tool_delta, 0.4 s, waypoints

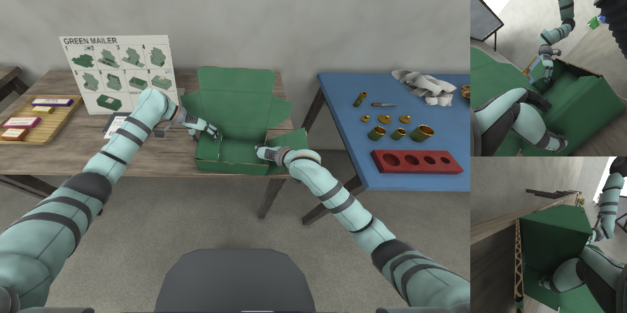R 107 517 386, 7 58 81, -100 0 9, 0, tips 13 33 104, 17 42 105, 5 42 105. L -109 494 407, 20 98 0, -98 20 0, 55, tips 13 -6 104, 18 -73 105, 4 -75 105. Base. Head 0 48. Camera 1340, 0 83 56, 100 0 0

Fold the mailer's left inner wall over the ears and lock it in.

R503500502500502500500t504526487i498483492m499493497 L499511519486501504488t500491500i500505500m500503500 B499500500 E499500
